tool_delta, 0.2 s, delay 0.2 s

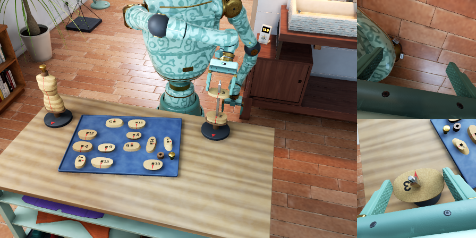R 167 795 1114, -19 77 -61, -96 0 29, 88. L 355 1400 1721, 0 100 0, 98 0 -21, 110. Base. Camera 1862, 0 65 76, 100 0 0

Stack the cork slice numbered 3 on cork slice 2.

R444499569500500500493 L500500500 B500500500
